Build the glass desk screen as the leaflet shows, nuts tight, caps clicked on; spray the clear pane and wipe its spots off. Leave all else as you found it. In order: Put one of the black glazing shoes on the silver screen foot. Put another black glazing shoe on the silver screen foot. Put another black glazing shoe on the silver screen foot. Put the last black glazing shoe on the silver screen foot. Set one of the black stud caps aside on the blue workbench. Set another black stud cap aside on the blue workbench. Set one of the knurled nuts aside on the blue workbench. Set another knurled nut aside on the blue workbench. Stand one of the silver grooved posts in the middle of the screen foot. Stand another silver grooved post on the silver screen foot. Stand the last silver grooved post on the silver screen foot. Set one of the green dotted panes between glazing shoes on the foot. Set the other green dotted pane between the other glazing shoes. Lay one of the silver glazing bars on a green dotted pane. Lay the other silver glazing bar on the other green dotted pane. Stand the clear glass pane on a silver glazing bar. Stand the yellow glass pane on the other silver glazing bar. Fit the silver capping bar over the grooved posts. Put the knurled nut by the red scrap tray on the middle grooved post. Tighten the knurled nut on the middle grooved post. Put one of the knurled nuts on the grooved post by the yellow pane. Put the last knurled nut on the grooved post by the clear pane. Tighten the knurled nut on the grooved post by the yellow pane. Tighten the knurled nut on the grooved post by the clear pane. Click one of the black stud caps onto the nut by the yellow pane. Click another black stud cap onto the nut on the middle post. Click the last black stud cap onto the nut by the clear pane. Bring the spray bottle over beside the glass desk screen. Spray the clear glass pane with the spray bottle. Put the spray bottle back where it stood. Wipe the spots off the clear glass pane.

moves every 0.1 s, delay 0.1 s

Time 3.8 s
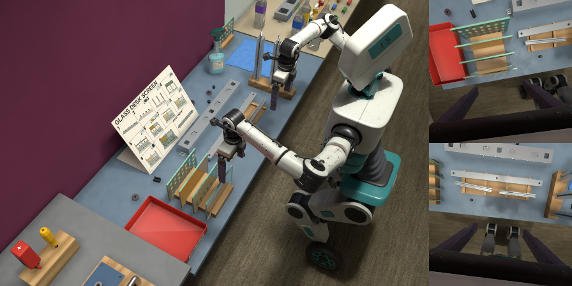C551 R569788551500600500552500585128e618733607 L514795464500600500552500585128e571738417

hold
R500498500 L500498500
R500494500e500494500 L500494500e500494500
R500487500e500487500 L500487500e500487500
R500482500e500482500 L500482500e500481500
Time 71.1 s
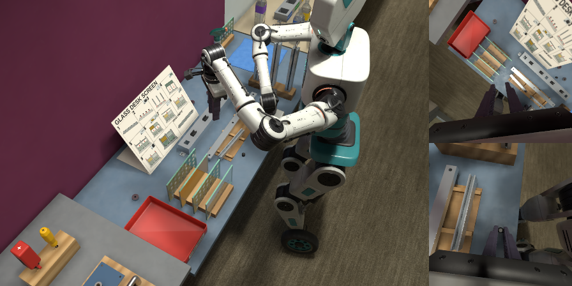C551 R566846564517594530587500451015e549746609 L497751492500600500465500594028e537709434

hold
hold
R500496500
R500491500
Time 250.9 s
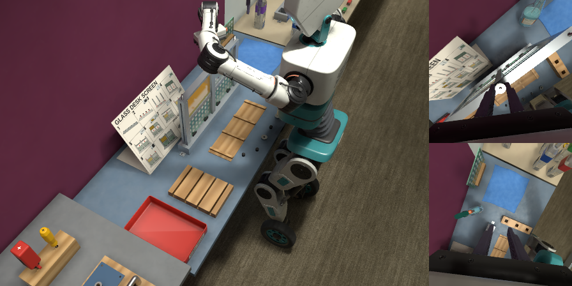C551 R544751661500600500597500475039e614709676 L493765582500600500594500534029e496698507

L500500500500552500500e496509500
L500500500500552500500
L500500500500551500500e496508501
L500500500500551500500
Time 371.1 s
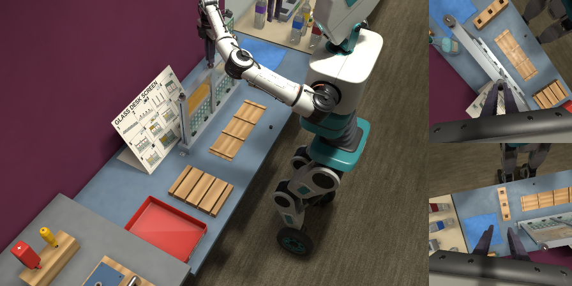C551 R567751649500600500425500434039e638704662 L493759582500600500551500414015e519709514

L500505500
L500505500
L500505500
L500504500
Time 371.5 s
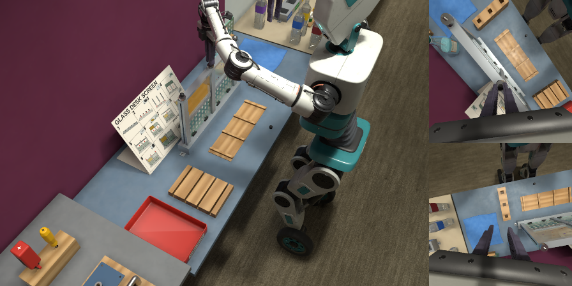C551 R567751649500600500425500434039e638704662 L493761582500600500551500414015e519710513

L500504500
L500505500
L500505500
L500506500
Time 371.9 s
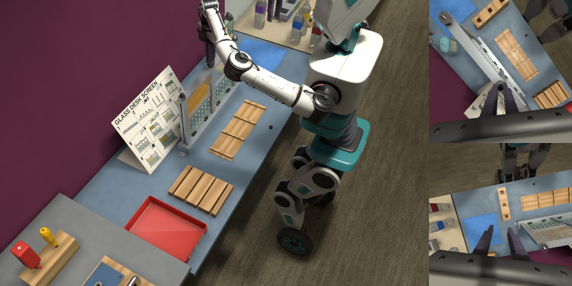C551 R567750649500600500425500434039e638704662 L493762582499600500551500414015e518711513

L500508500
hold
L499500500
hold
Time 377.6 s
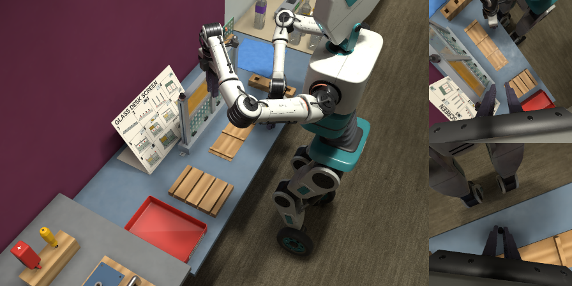C551 R566845563500600500414500449015e578738627 L496751522500600500551500414026e521707455

R498462504500499500500e504472509 Le500500500
R493456511500498500500e509467515
R488455518500496500500e514469519
R484458525500494499500e518471522
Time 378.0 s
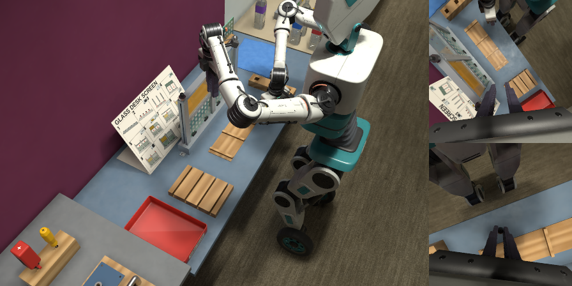C551 R564828567499600500415499447015e582726633 L496751522500600500551500414026e521708455

R481460529500494499500
R480461530500494500500
R480462531500493500500
R480462531501493500500
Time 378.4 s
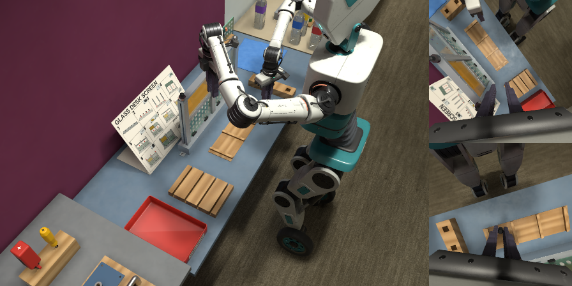C551 R556810579499600500421499439015e591716643 L496751522500600500551500414026e521707455

R480462531501493500500
R480462531500494500500
R480462531500494500500
R480462531501493500500
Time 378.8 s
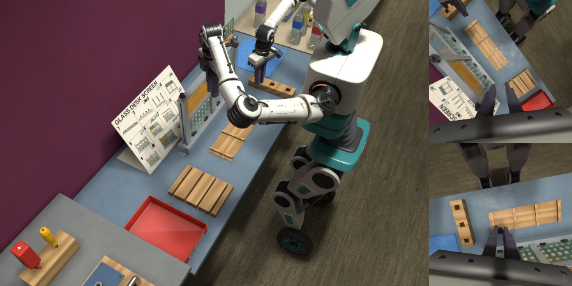C551 R548795591499600500426499433015e597712647 L496751522500600500551500414026e521707455

R480462530501493500500
R480462530500493500500
R480461531500493500500
R480461531501494500500
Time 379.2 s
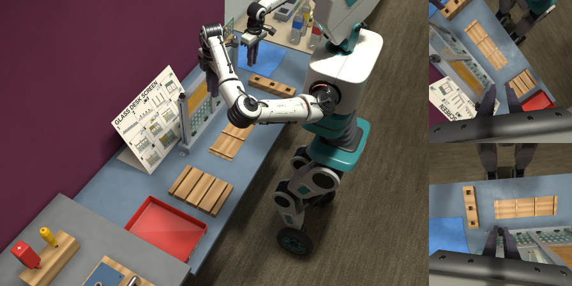C551 R538776606499600499435499424015e601707648 L496751522500600500551500414026e521707455

R480462530501494500500
R480462530501493500500
R480463531501493500500
R479463532501493501500
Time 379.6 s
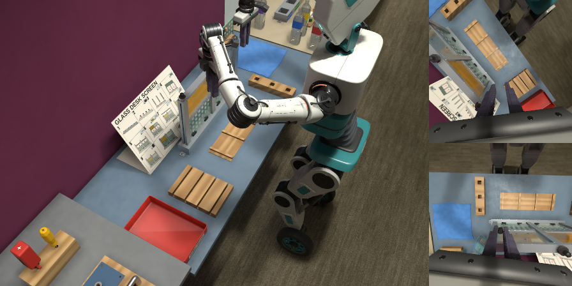C551 R530759620500600500443500418015e599703644 L496751522500600500551500414026e521707455

R480469531501493501500
R485494523501495501500
R490520514501497500500
R495526507
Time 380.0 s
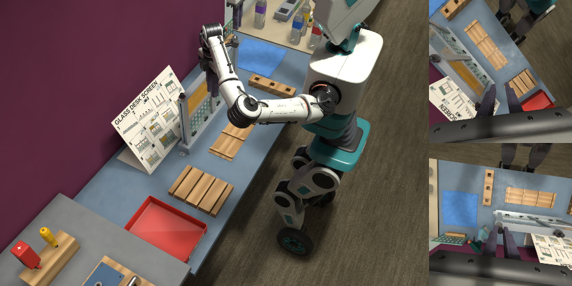C551 R523750630499600500450499414015e595702640 L496751522500600500551500414026e521707455

R499518502
R500509500500500501500
hold
hold
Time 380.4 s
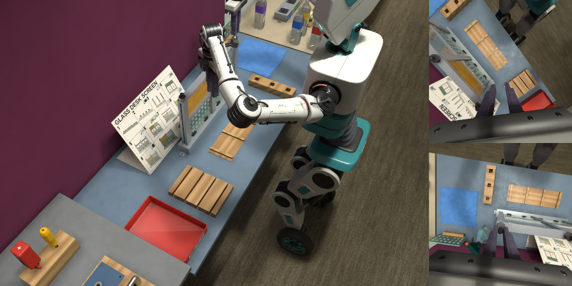C551 R522758632500600500451500413015e595705642 L496751522500600500551500414026e521707455

L500500500
hold
R500501500
R500503500e501498500
R500505500
R501505500
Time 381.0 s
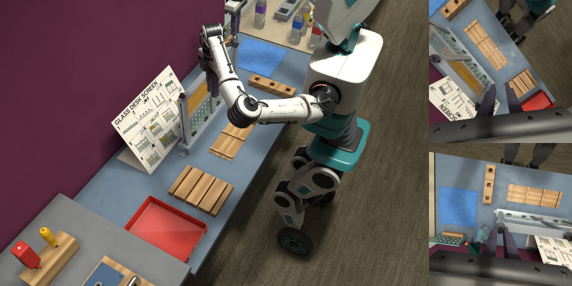C551 R522759632499600500451500413015e595705642 L496751522500600500551500414026e521707455

R500505500
R500505500
R500506500
R500506500
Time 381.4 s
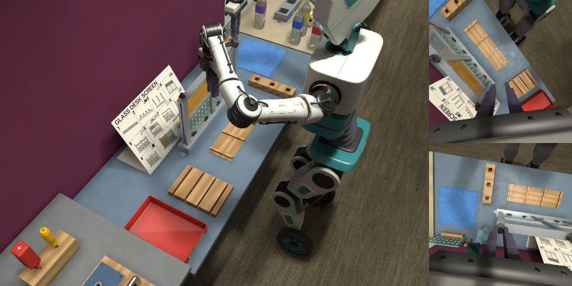C551 R522762632499600500451500413015e596706643 L496751522500600500551500414026e521707455

R500505500
R500506500
R500507500
R500508500
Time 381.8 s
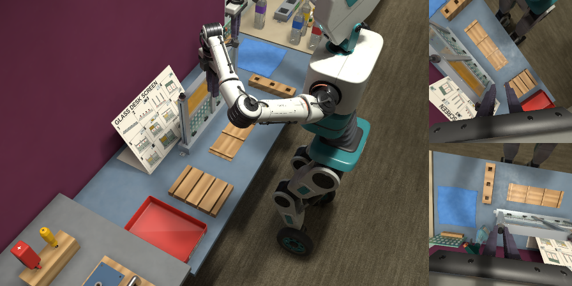C551 R522762632499600500451500413015e596706643 L497750522500600500551500414026e521707455

R499500501
hold
R500500500
R500500500
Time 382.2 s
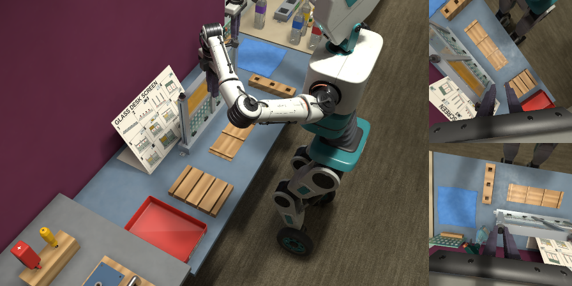C551 R522762632500600500451500413015e595706643 L496751522500600500551500414026e521707455

hold
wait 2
R500500500500500500511
hold
hold
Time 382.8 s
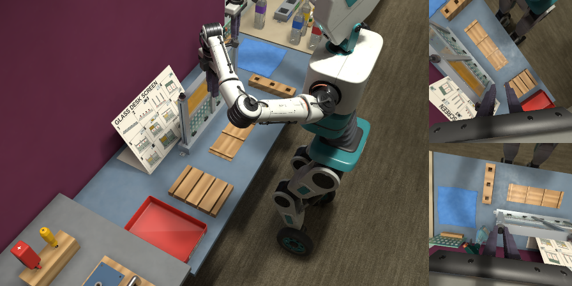C551 R522762632499600500451500413015e596706643 L496751522500600500551500414026e521707455

hold
hold
hold
R500498500
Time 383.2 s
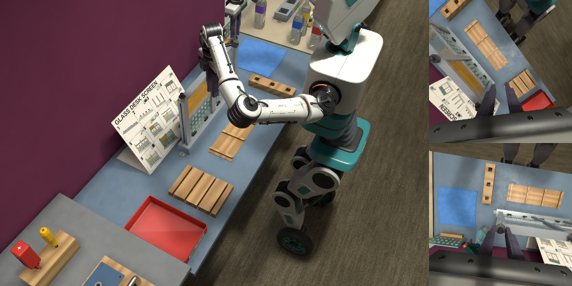C551 R522762632499600500451500413026e596706643 L496751522500600500551500414026e521707455

R500492500
R500483500
R499471502500499501500
R496467507501496504500
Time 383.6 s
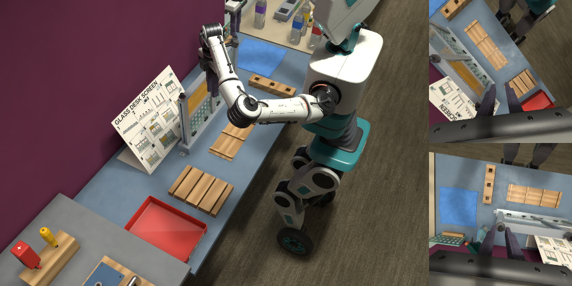C551 R522755632499600500451499413026e595703641 L496751522500600500551500414026e521707455

R491478516501492508500
R488492523502489512524
R486502526502488513500
R486507524502487513500
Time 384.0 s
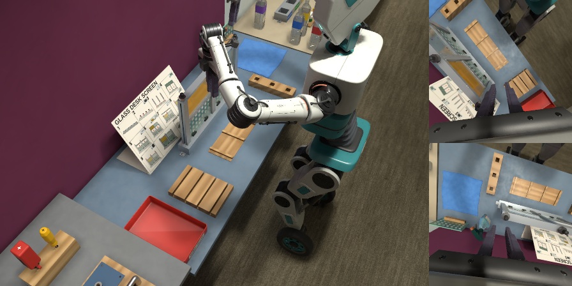C551 R518749640485599501463496407026e599702644 L496751522500600500551500414026e521707455

R486509524502487513500
R486508524502488513500
R487509524501488513500
R487509523501487513500
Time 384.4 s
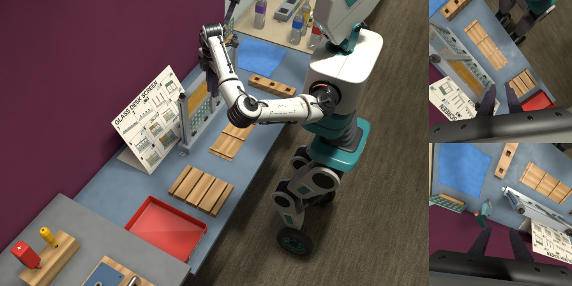C551 R511753652465594499485493401050e608709654 L496751522500600500551500414026e521707455

R486508523501487513500
R486508523502487513500
R487508523502488514500
R487510523502488514500
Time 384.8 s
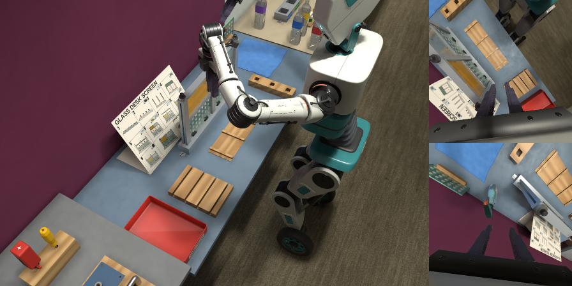C551 R505757662448585492506495400050e613717659 L496751522500600500551500414026e521707455

R487513523502488513500
R489519521502489512500
R492529514501492508500
R496533508500496505500
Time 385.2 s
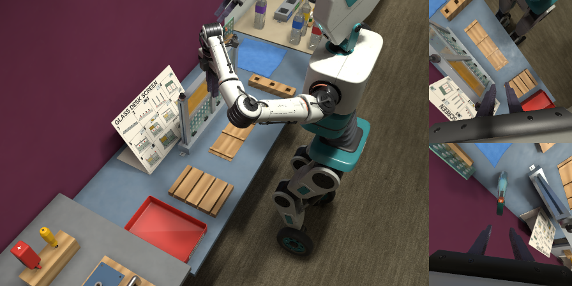C551 R500766670436576485522499403050e615727662 L496751522500600500551500414026e521707455

R498525503
R500515501
hold
hold
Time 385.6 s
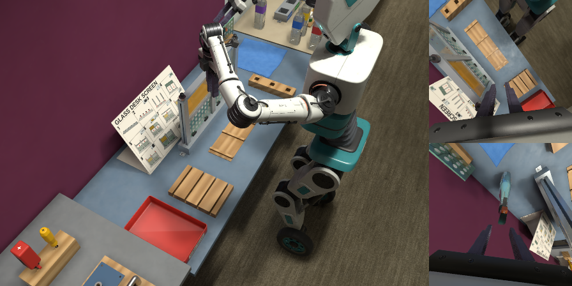C551 R500773671435574484524500403050e616731662 L496751522500600500551500414026e521707455

hold
R500505500
R500512499501500500500
R500519499
R500523499
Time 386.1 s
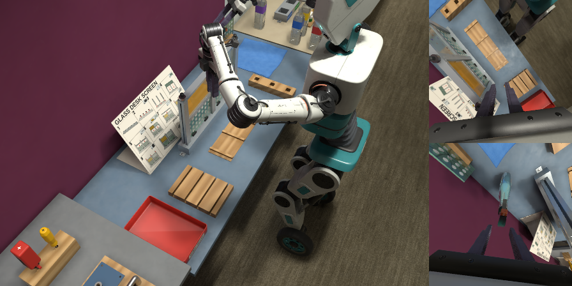C551 R500777671435574485524500403050e616733662 L496751522500600500551500414026e521707455

R500521500
R500514500
R500507500
hold
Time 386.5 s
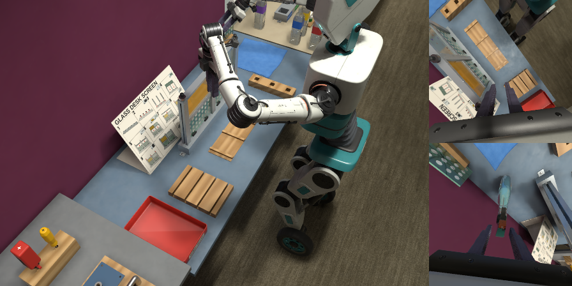C551 R500784671435574485523500403050e617736662 L496751522500600500551500414026e521707455

hold
R500500500500500500460
R500500500500500500460
R500500500500500500460
hold
R500500500500500500460
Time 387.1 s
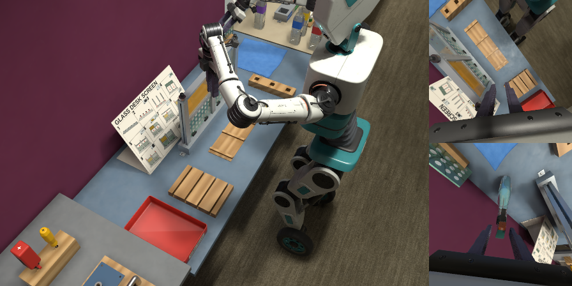C551 R500785671435574485523501403036e617736662 L496751522500600500551500414026e521707455

R500499500500500500475
hold
hold
hold
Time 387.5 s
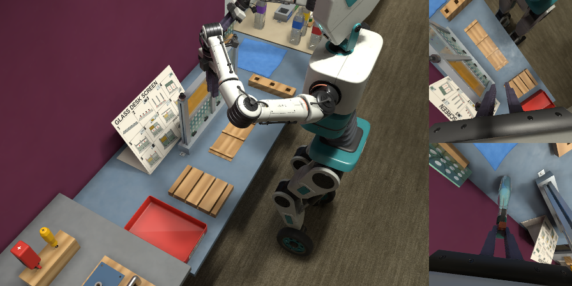C551 R500785671435574485523500403020e617736662 L496751522500600500551500414026e521707455

hold
hold
hold
hold
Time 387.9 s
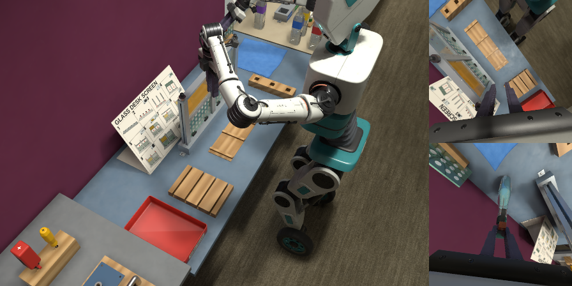C551 R500785671435574485523500403020e617736662 L496751522500600500551500414026e521707455

hold
hold
hold
R500492500
R500483500e500489501
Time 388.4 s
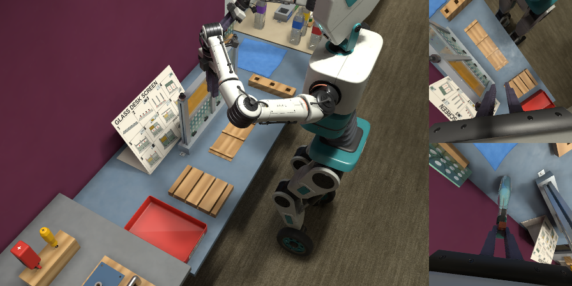C551 R500784671435575485524500403020e617736662 L496751522500600500551500414026e521707455

R500468499
R504459497500498501500
R515470490500491501500
R526488483500485500500
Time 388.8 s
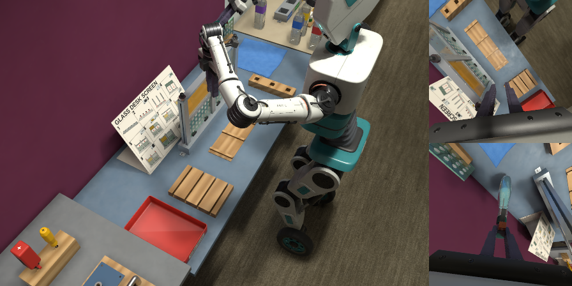C551 R502771669436574481529501404020e618729663 L496751522500600500551500414026e521707455

R531498479500482500500
R532498478499481500500
R533498478499480500500
R533499479499480500500
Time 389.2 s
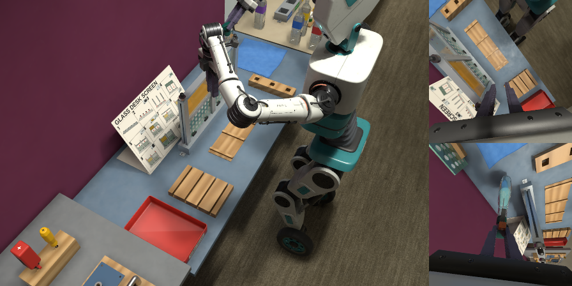C551 R516771659444575464554500416020e626732666 L496751522500600500551500414026e521707455

R533498480500480500500
R534499479500481500500
R534499479500481500500
R534498480499480500500
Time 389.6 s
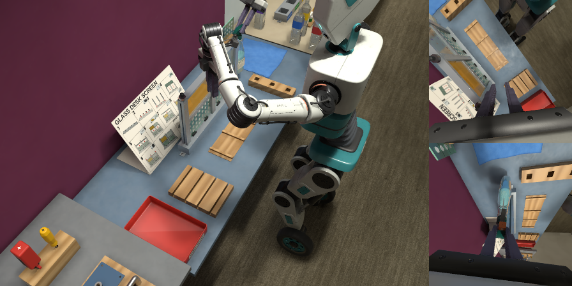C551 R531771651456575450576501435020e632733667 L496751522500600500551500414026e521707455

R533498480499480500500e507499502
R532499479499481500500e506499502
R530499478500481500500e503500501
R527499477500481499500
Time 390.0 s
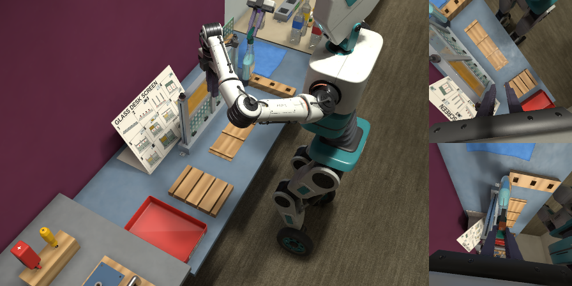C551 R545770641473575439592501460020e636733668 L496751522500600500551500414026e521707455

R525498476500481499500
R523499474499481500500
R520499473499481500500
R518498472500481500500
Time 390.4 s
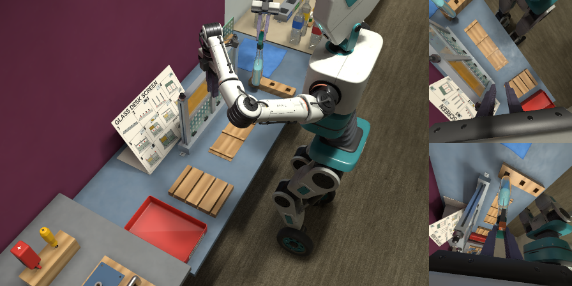C551 R554770632489575434599500484020e635734667 L496751522500600500551500414026e521707455

R515498471500481500500
R513498469499481500500e483498497
R511498468499481500500e480496496
R509498467500481500500
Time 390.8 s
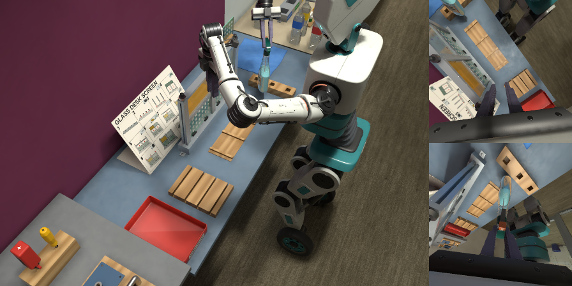C551 R561770617511575434599500517020e627733666 L496751522500600500551500414026e521707455

R507499466500481500500
R506499466499481500500
R506499467499481500500
R506498467499482500500
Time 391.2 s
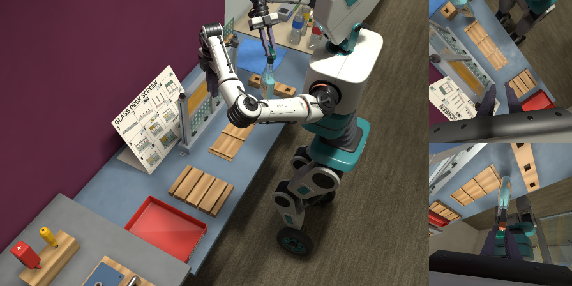C551 R564770602530575440590500545020e615734662 L496751522500600500551500414026e521707455

R506498467500482500500
R505499467500481500500
R505499468499481499500
R505499468499482499500e469497478
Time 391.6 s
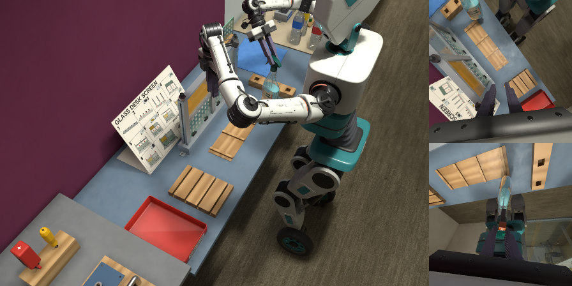C551 R566770588546574451573500568020e601734654 L496751522500600500551500414026e521707455

R506501468499482500500e471487476
R505505469500482501500e473488475
R503517476500486500500e477503478
R502527484500490500500e484512484
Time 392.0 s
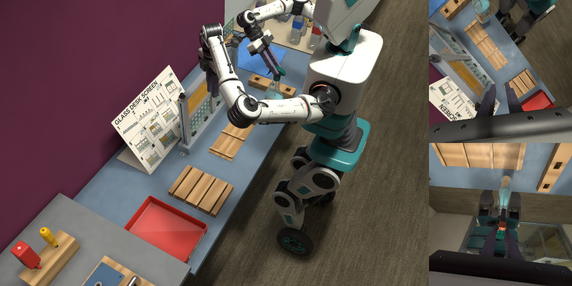C551 R568774575557574465553500585020e589732644 L496751522500600500551500414026e521707455

R501525492
R501518498
R499507500
hold
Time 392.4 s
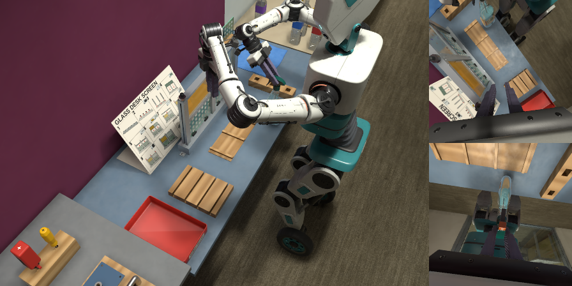C551 R568782573558574467550500587020e588736642 L496751522500600500551500414026e521707455

R500499500
hold
hold
R500501501
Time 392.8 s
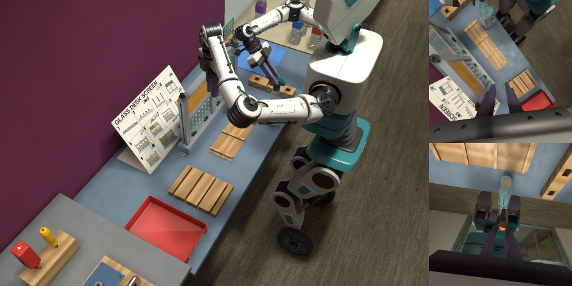C551 R568782573558574467550500587020e588736642 L496751522500600500551500414026e521707455

R500504500500499499500
R500505500
R500505500
hold
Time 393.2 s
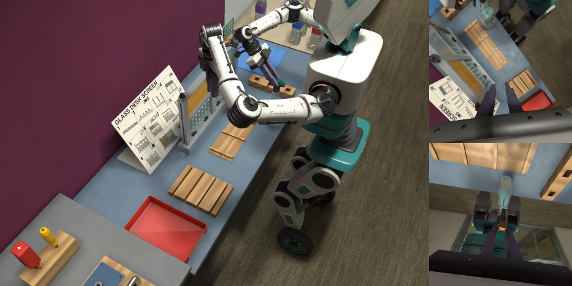C551 R568784573559574467549500587020e587737641 L496751522500600500551500414026e521707455

hold
hold
R500501500500500500526
hold
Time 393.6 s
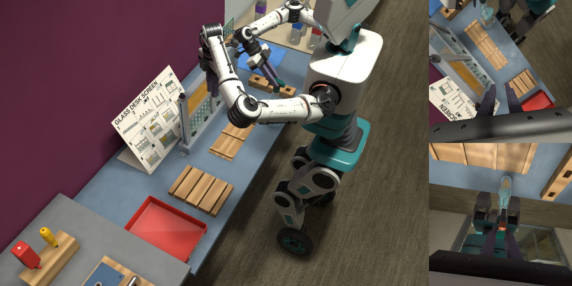C551 R568785573559574467549500587020e588737642 L496751522500600500551500414026e521707455

hold
hold
hold
hold
